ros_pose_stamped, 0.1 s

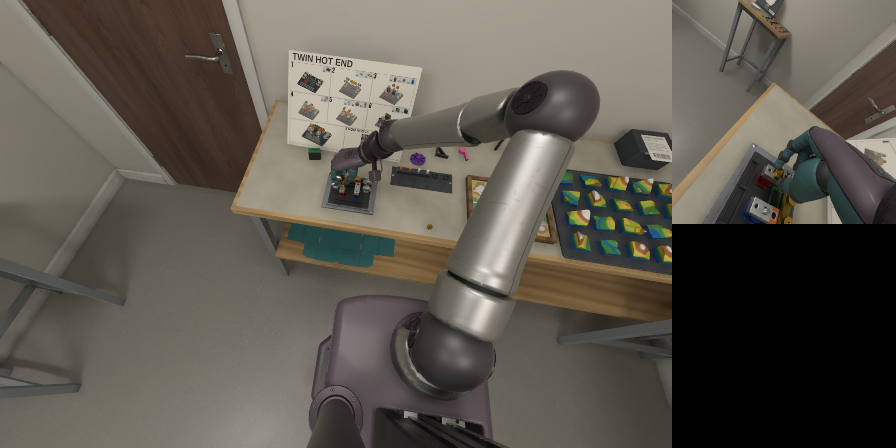R 523 214 84, 0 3 -100, 6 100 3, 0, tips 7 36 124, 22 56 125, 6 45 74, -9 40 66, -21 40 59. Base. Camera 7 163 791, 46 7 -88, 14 -99 0
pose: {position: {x: 0.5227, y: 0.2144, z: 0.0840}, orientation: {x: 0.029, y: 0.999, z: 0.016, w: 0.001}}
gripper: {position: 0.0000}
thumb: {thumb_x: 0.0066, thumb_y: 0.0361, thumb_z: 0.1243}
index: {index_x: 0.0224, index_y: 0.0562, index_z: 0.1251}
middle: {middle_x: 0.0063, middle_y: 0.0452, middle_z: 0.0744}
ring: {ring_x: -0.0094, ring_y: 0.0403, ring_z: 0.0662}
little: {little_x: -0.0215, little_y: 0.0396, little_z: 0.0593}
base: {forward: 0.0000, left: 0.0000, turn_left: 0.000}

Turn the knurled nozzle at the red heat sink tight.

pose: {position: {x: 0.5228, y: 0.2144, z: 0.0843}, orientation: {x: 0.029, y: 0.999, z: 0.016, w: 0.001}}
thumb: {thumb_x: 0.0145, thumb_y: 0.0404, thumb_z: 0.1229}
index: {index_x: 0.0181, index_y: 0.0528, index_z: 0.1231}
middle: {middle_x: 0.0063, middle_y: 0.0452, middle_z: 0.0743}
ring: {ring_x: -0.0094, ring_y: 0.0404, ring_z: 0.0663}
little: {little_x: -0.0214, little_y: 0.0396, little_z: 0.0594}
base: {forward: 0.0000, left: 0.0001, turn_left: 0.000}
